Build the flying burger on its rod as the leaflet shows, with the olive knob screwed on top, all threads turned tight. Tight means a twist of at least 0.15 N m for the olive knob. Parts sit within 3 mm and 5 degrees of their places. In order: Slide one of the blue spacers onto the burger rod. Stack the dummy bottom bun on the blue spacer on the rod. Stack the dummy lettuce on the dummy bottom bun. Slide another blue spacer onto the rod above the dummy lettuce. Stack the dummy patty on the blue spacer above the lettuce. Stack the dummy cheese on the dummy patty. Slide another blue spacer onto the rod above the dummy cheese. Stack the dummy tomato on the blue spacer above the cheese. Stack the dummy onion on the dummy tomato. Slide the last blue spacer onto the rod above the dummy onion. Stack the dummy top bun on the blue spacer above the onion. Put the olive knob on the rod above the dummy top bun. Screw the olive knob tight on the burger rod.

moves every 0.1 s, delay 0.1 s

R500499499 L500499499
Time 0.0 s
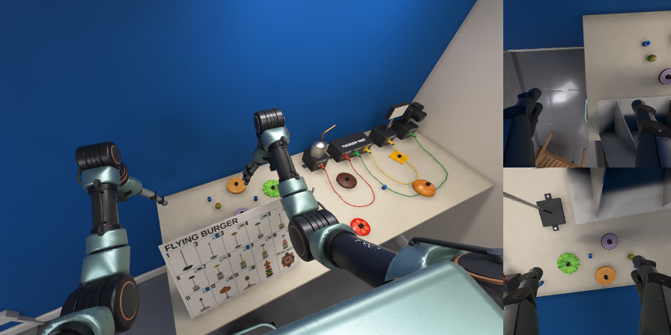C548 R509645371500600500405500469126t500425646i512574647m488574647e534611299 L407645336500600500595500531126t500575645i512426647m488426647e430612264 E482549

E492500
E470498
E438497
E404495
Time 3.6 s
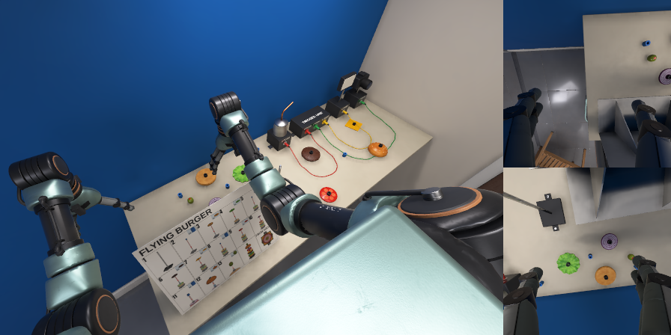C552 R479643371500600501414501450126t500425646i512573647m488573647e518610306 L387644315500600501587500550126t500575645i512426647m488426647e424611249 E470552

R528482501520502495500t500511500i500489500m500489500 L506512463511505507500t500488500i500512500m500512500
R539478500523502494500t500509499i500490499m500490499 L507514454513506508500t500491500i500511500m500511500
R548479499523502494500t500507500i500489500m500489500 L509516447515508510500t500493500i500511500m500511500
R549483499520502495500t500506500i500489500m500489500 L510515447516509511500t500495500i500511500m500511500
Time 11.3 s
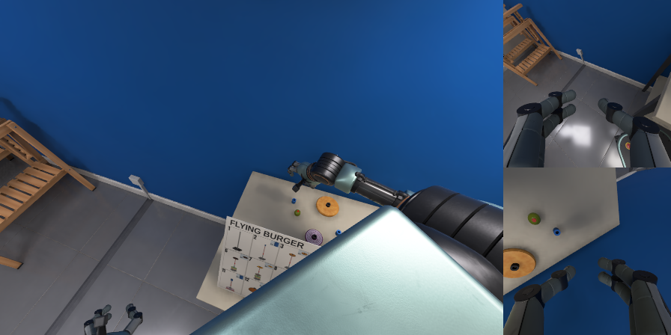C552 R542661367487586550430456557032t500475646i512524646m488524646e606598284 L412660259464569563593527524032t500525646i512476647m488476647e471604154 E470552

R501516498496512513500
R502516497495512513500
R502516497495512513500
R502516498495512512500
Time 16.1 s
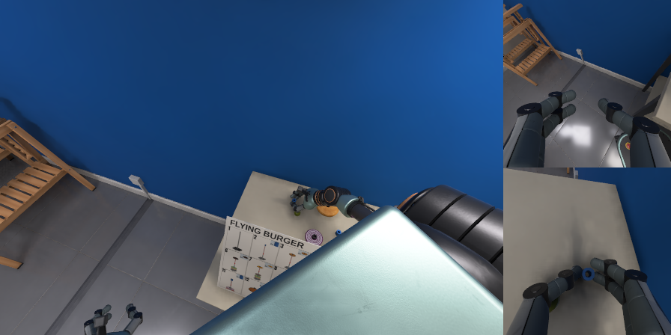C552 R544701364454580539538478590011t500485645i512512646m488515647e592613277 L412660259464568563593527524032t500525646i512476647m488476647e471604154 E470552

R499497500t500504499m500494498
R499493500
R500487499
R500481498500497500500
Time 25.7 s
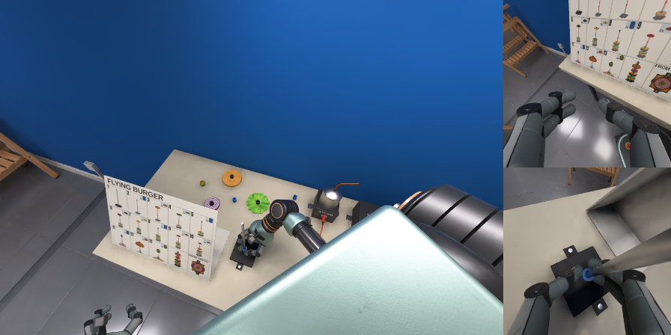C552 R491695309446579473433478571008t500486645i512509645m488514647e561627259 L412660259464569563593527524032t500525646i512476647m488476647e471604154 E470552

hold
hold
hold
R500500500t500502499m500495498
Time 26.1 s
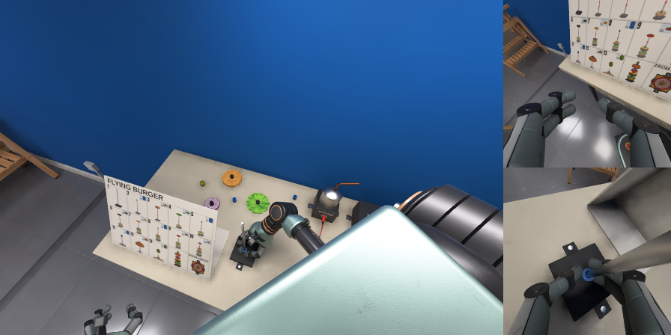C552 R491698309446580473433478571008t500486645i512509645m488514647e560627259 L412660259464569563593527524032t500525646i512476647m488476647e471604154 E470552

Rt500501500m500498500
Rt500499500i500501500m500501500
Rt500498500i500502500m500502500
Rt500497500i500504500m500503500
Rt500496500i500505500m500504500
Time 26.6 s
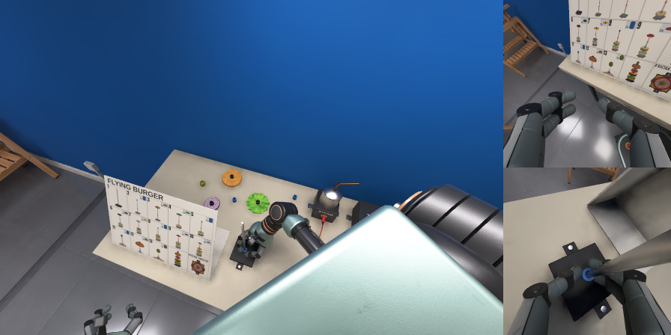C552 R491698309446580473433478571012t500484645i512511645m488516647e560627259 L412660259464569563593527524032t500525646i512476647m488476647e471604154 E470552

Rt500492500i500511501m500508500
Rt500493500
Rt500495500i500508501
Rt500496501i500504501
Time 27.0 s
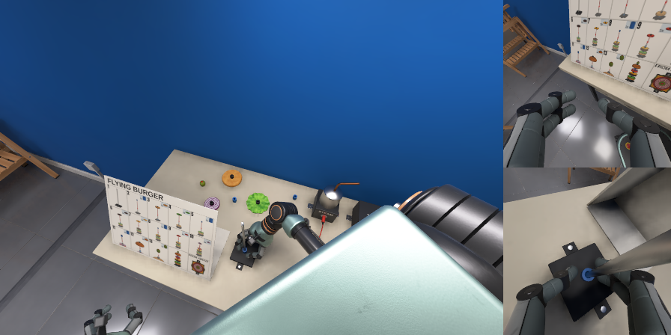C552 R491698309446580473433478571027t500477645i512521646m488523647e560627259 L412660259464569563593527524032t500525646i512476647m488476647e471604154 E470552

hold
Rt500496501
Ri500501500
R501499500
R501498500
R501496502
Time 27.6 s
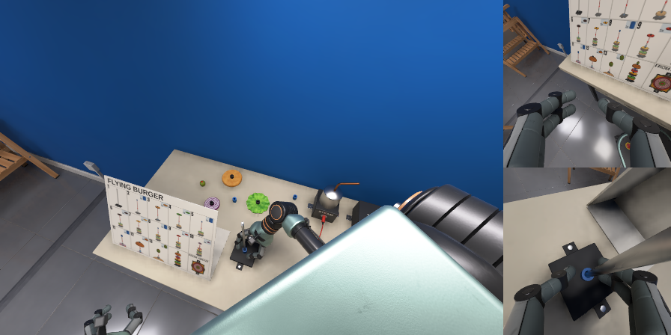C552 R491698310446580473433478571032t500474646i512524646m488524647e560627260 L412660259464569563593527524032t500525646i512476647m488476647e471604154 E470552

R503493505t500500499
R507489509t500501500
R511486512t500502500
R515483513
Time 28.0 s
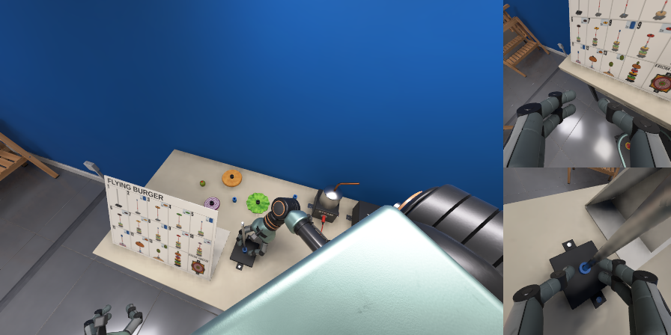C552 R493694312446580473433478571033t500474646i512524646m488524647e563627261 L412660259464569563593527524032t500525646i512476647m488476647e471604154 E470552

R516480514500501500500
R511485513500505500500
R504491515500509500500
R496496525500515500500
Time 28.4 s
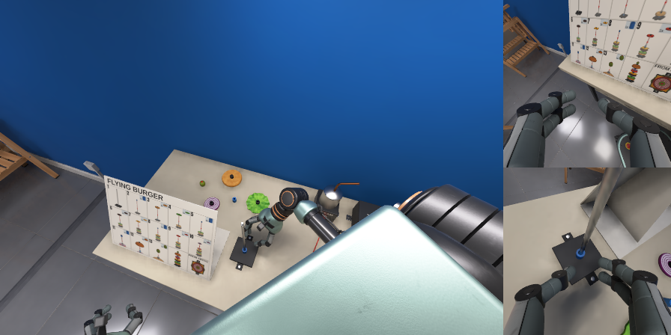C552 R498688318445580476437478574032t500475646i512524646m488524647e570625265 L412660259464569563593527524032t500525646i512476647m488476647e471604154 E470552

R490498536500519500500
R487499544500523500500
R485499546500526500500
R483499547501530500500
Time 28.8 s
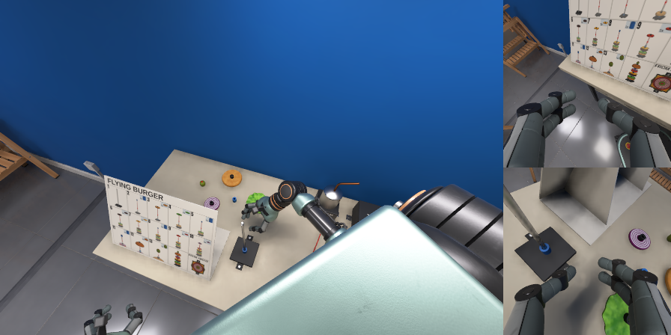C552 R494687335440580493462479590032t500475646i512524646m488524647e569625271 L412660259464569563593527524032t500525646i512476647m488476647e471604154 E470552

R482499546501532501500
R481499546501532502500
R481499546502530502500
R481500547502528502500
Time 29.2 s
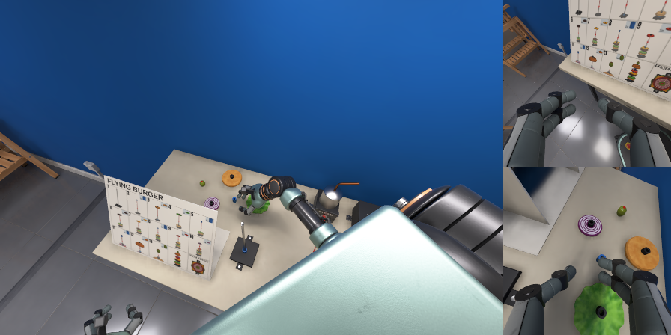C552 R486687356442579522506478597032t500475646i512524646m488524647e559627275 L412660259464569563593527524032t500525646i512476647m488476647e471604154 E470552

R482501546502525503500
R482500548503522503500
R483500547503519503500
R485500545503517503500
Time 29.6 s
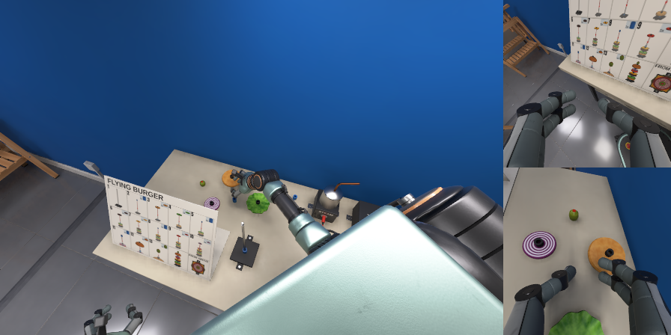C552 R479687377450575543540476588032t500475646i512524646m488524647e546626282 L412660259464569563593527524032t500525646i512476647m488476647e471604154 E470552

R487501540503515502500
R491501529503512501500
R494500518502510501500
R497500507
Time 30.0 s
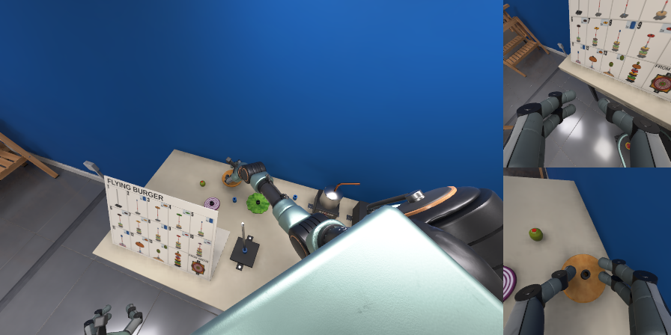C552 R474688393458572555558475577032t500475646i512524646m488524647e535622293 L412660259464569563593527524032t500525646i512476647m488476647e472604154 E470552

R500499501501502500500
R501499499
hold
R500500499t500504500i500496500m500496500
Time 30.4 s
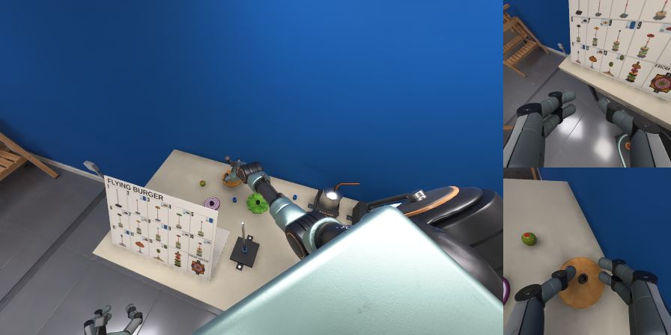C552 R473688395460571557561475575032t500475646i512524646m488524647e533621295 L412660259464569563593527524032t500525646i512476647m488476647e471604154 E470552

R501506499t500503499i500498500m500497499
R501512499t500506498i500496499m500495499
R501514499t500502500i500499500m500499500
R500512499t500504499i500498499m500497499
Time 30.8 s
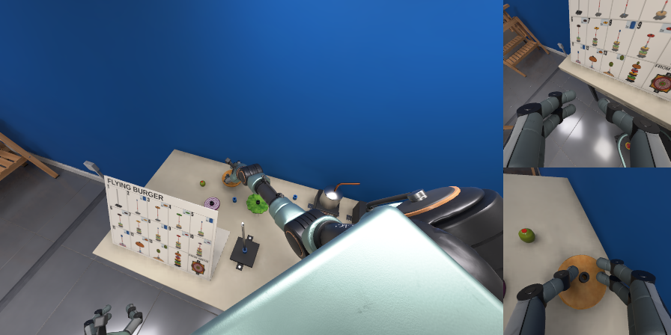C552 R473693395460571557561474575023t500480645i512521646m488520646e532620297 L412660259464569563593527524032t500525646i512476647m488476647e471604154 E470552

R501510498t500499500i500500501m500500501
R501508499t500498501
R500504499i500500501
hold
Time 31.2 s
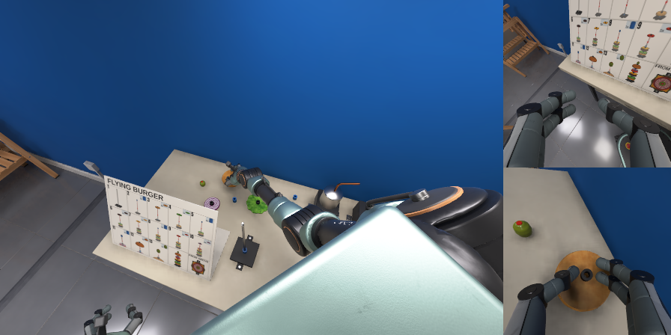C552 R473696394460571557561474575024t500479645i512521647m488520647e531619298 L412660259464569563593527524032t500525646i512476647m488476647e471604154 E470552

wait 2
R500501499t500505500i500494500m500494500
R500502499
R501503499t500505500i500494500m500494500
R501504499t500505500i500495499m500498499
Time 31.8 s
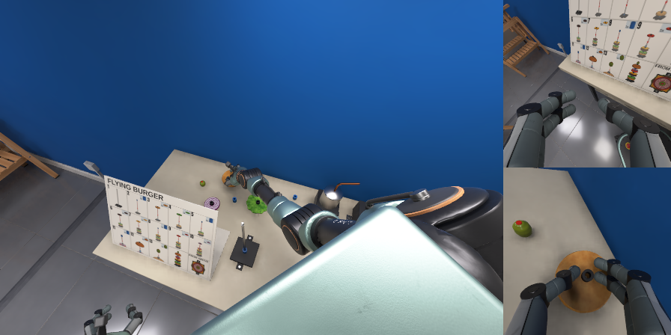C552 R473697395459571557561474575017t500483645i512517647m488517647e530619299 L412660259464569563593527524032t500525646i512476647m488476647e471604154 E470552

Rt500502499i500498499m500496498
Rt500503499i500497499m500494498
Rt500502499
Rt500503499i500497499m500493498
hold
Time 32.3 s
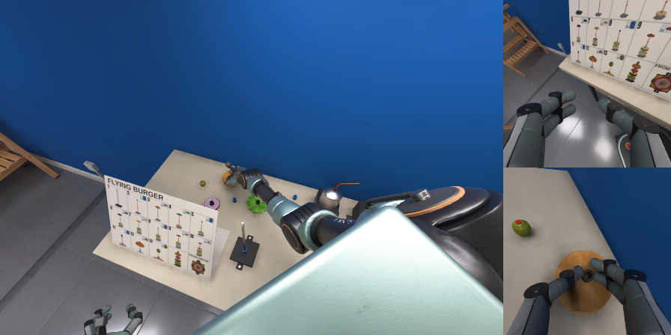C552 R473697395459571558561474575010t500486645i512511646m488516647e530619299 L412660259464569563593527524032t500525646i512476647m488476647e471604154 E470552

hold
R501502499
R501500499
R501496499
R501489499
R501479498500498500500t500502499i500501500m500495499
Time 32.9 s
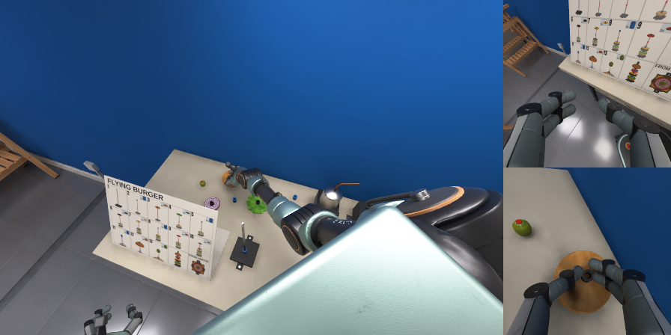C552 R473696394460572557561474575009t500486645i512510645m488515647e530619298 L412660259464569563593527524032t500525646i512476647m488476647e471604154 E470552

R501472494500495500500m500496499
R500464485500491500500
R499459477500488500500
R499456473500485501500
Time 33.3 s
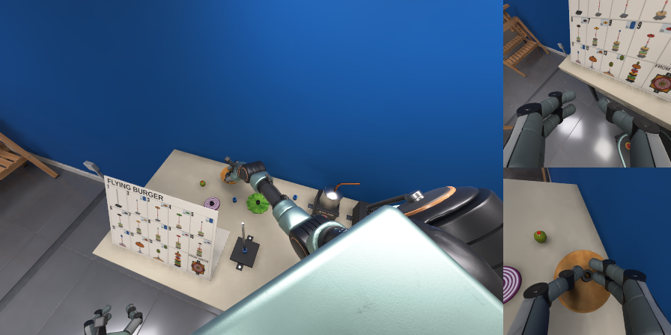C552 R473683390455572553553475581010t500486645i512511645m488515647e535622292 L412660259464569563593527524032t500525646i512476647m488476647e471604154 E470552

R499455472500484501500t500503499
R499455471500484500500t500504499m500495499
R500456471500483500500i500499500
R500457470500482501500m500495498
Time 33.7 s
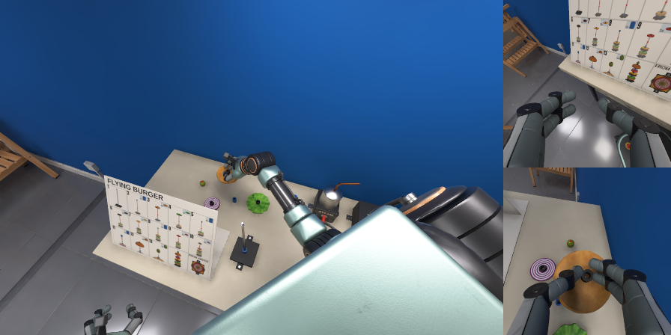C552 R472662376442572539530474592009t500486645i512511645m488515647e545626284 L412660259464569563593527524032t500525646i512476647m488476647e471604154 E470552

R500457469500482501500t500504498m500494498
R499458468500482500500t500505498i500499500
R499459466500481500500
R498460464500481500500
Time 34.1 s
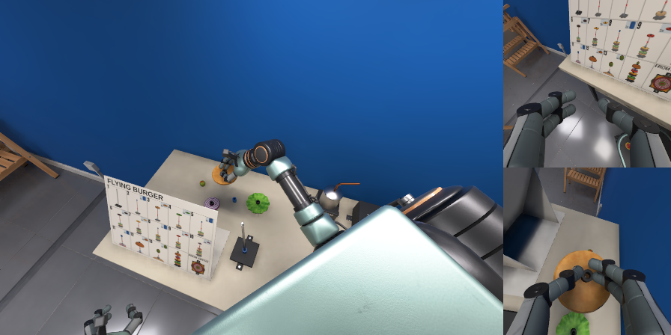C552 R472646364435571525508474596009t500486645i512510645m488515647e550626284 L412660259464569563593527524032t500525646i512476647m488476647e471604154 E470552

R498462462499481500500
R497466459499482500500
R495470457500484501500
R494474455500485501500
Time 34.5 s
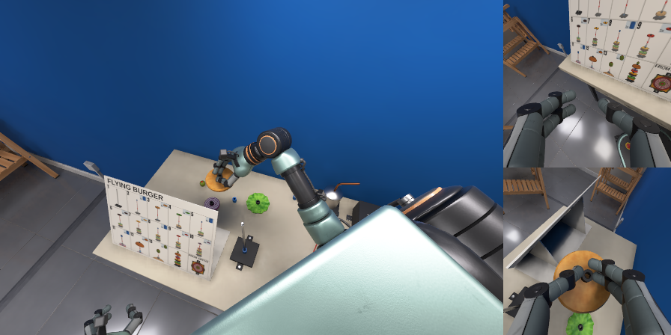C552 R471631346431572507483474595008t500486645i512509645m488515647e552626285 L412660259464569563593527524032t500525646i512476647m488476647e471604154 E470552

R493478452499486500500
R492484453499488500500
R492489457500490500500
R494494469500491500500
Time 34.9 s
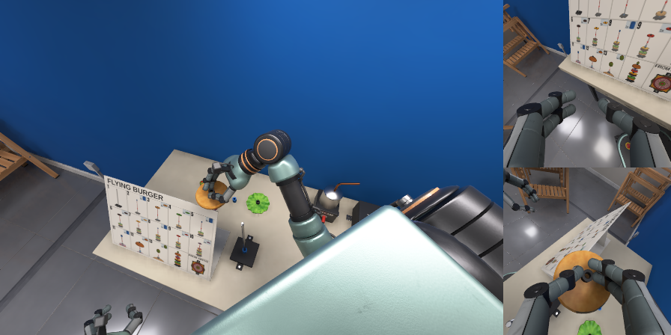C552 R468623326430571493465474590008t500486645i512509645m488515647e543627276 L412660259464569563593527524032t500525646i512476647m488476647e471604154 E470552

R496497481499493500500
R499498492499496500500
hold
hold
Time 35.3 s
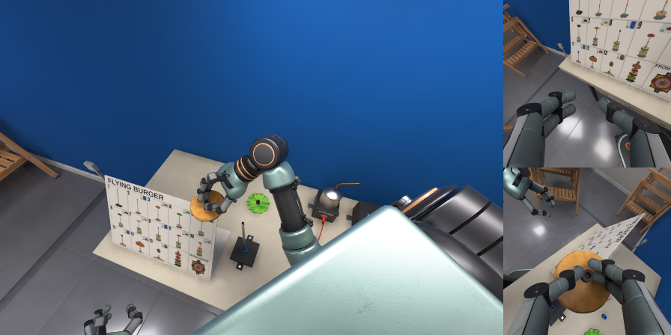C552 R467622319431571487457474587008t500486645i512509645m488515647e536627269 L412660259464569563593527524032t500525646i512476647m488476647e472604154 E470552

R500500500
hold
hold
B493494500
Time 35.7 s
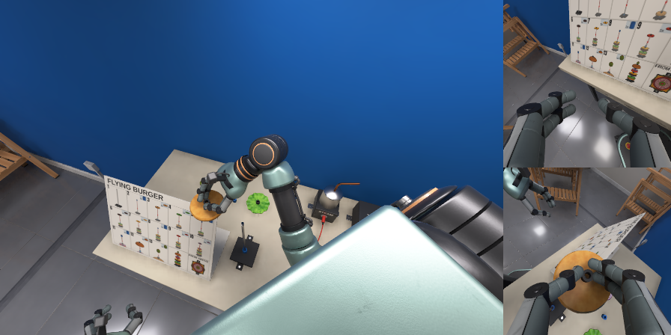C552 R466622319431571487457475587008t500486645i512509645m488515647e535627269 L412660259464569563593527524032t500525646i512476647m488476647e471604154 E470552

B481485500
B469475501
B462470501
B462469501
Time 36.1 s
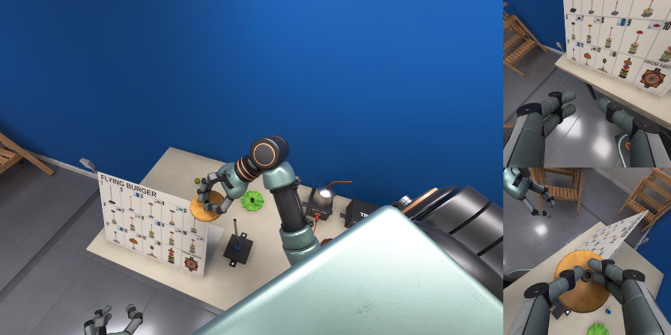C552 R468622318432572487457475587008t500486645i512509645m488515647e536627269 L414660258464569563593526524032t500525646i512476647m488476647e472603154 E470552

B468474500
B479484500
hold
hold
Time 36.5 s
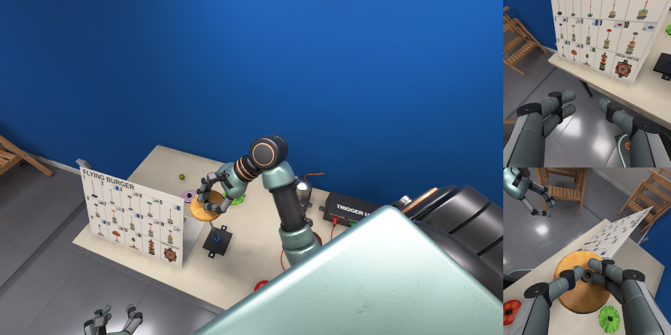C552 R465622320430571487458474587008t500486645i512509645m488515647e530627271 L410659260463568563593528524032t500525646i512476647m488476647e466604156 E470552

hold
hold
hold
hold
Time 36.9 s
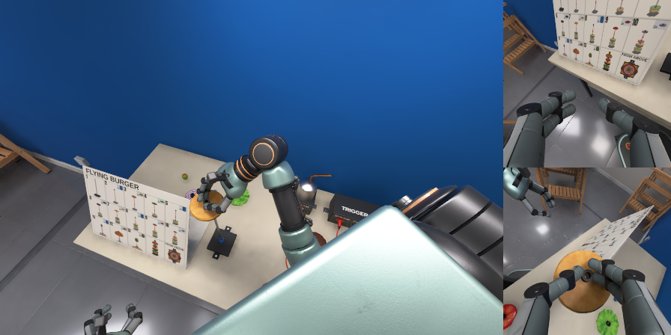C552 R467622319431572487457475587008t500486645i512509645m488515647e538627268 L413660259464569563593527524032t500525646i512476647m488476647e474604153 E470552

hold
hold
hold
hold
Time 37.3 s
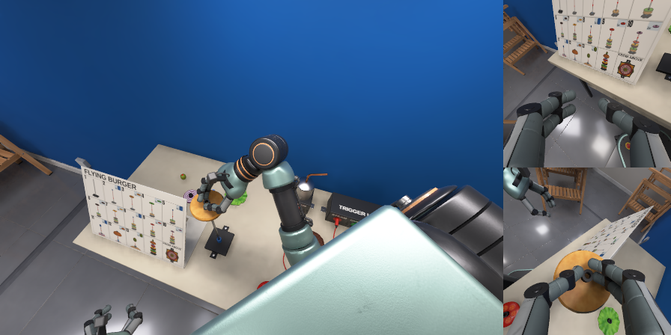C552 R466622319431571487458474587008t500486645i512509645m488515647e534627270 L412660259464568563593527524032t500525646i512476647m488476647e471604155 E470552

R499504500
R502508499
R502509499
R501508499
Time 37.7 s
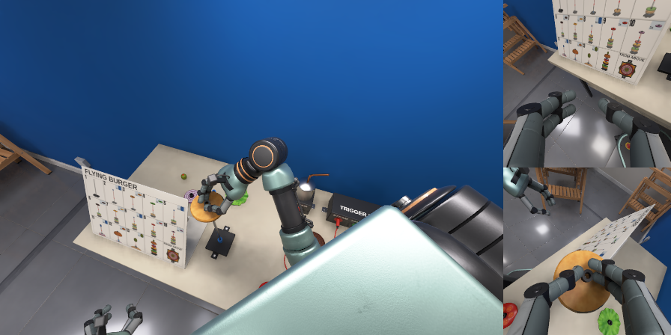C552 R467625319431571487457475587008t500486645i512509645m488515647e536627268 L412660259464569563593527524032t500525646i512476647m488476647e472604154 E470552

R500508499
R500508499
R500507500
R500506500
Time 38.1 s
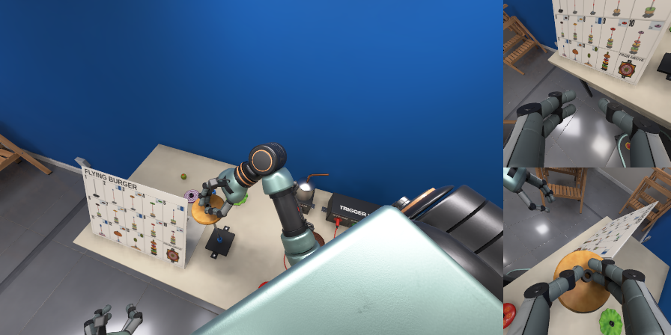C552 R466628319431571487457475587008t500486645i512509645m488515647e537628266 L412660259464569563593527524032t500525646i512476647m488476647e471604154 E470552

hold
R501500499
hold
hold
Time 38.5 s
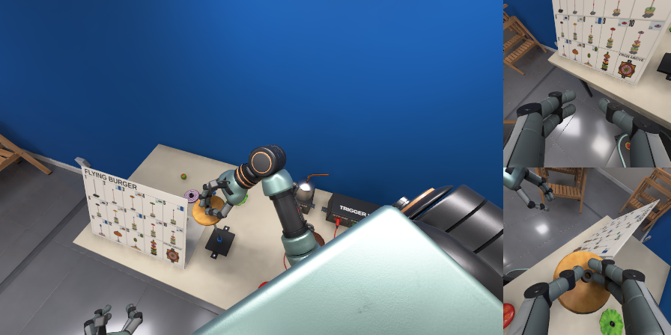C552 R466630319431571487457475587008t500486645i512509645m488515647e538628265 L412660259464569563593527524032t500525646i512476647m488476647e471604154 E470552

hold
hold
R501499500
R502499500
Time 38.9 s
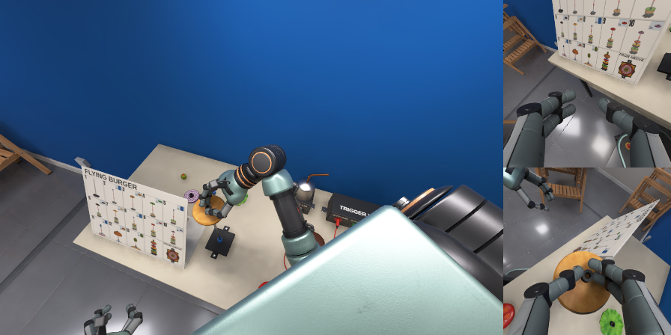C552 R466630319431571487457475587008t500486645i512509645m488515647e538628265 L412660259464569563593527524032t500525646i512476647m488476647e471604154 E470552

hold
R501499499
hold
hold
R501507499
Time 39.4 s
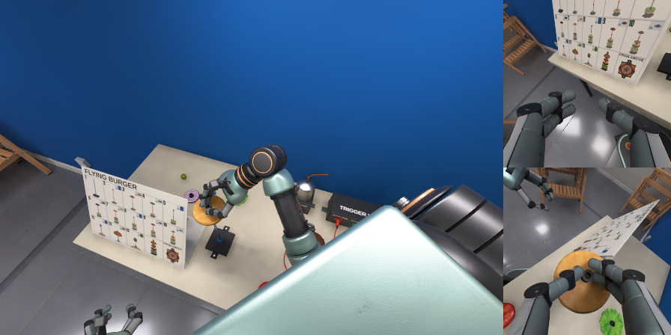C552 R467630319431571487458475587008t500486645i512509645m488515647e538628266 L412660259464569563593527524032t500525646i512476647m488476647e471604154 E470552

R501515499
R501519499
R501519499
R501523499
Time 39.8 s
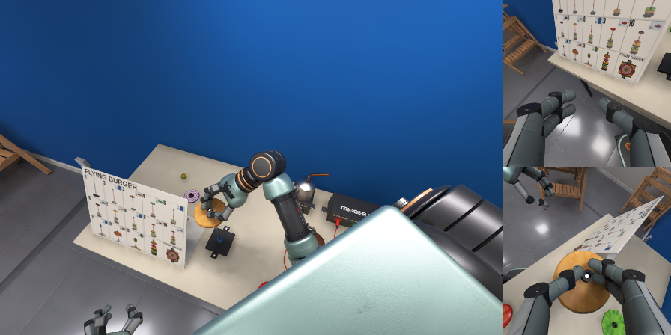C552 R467635319431571487457475587008t500486645i512509645m488515647e540628263 L412660259464569563593527524032t500525646i512476647m488476647e471604154 E470552

R500527499
R500535499
R500540499
R501544499t500502499i500501500m500495498
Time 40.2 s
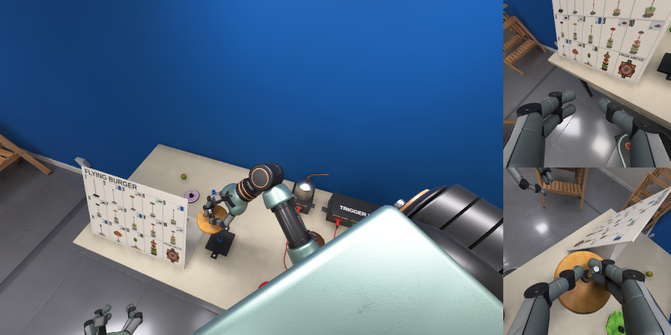C552 R466647319431571487457475587008t500486645i512509645m488515647e543628260 L412660259464569563593527524032t500525646i512476647m488476647e471604154 E470552

R501544500t500503499
R501545500t500504499
R500544500i500499500
R500542499
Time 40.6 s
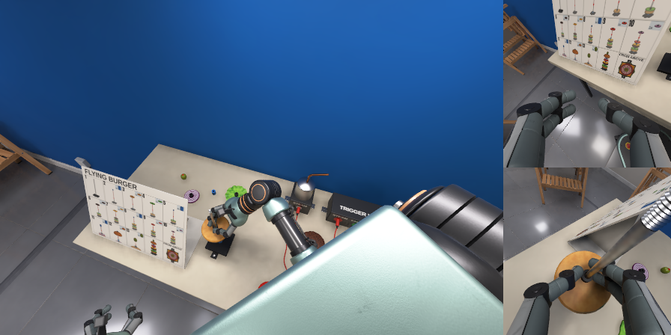C552 R467667319431571487457475587009t500486645i512510645m488514647e546628258 L412660259464569563593527524032t500525646i512476647m488476647e471604154 E470552

R501539499
R501532500m500494498
R500523500
R500515499
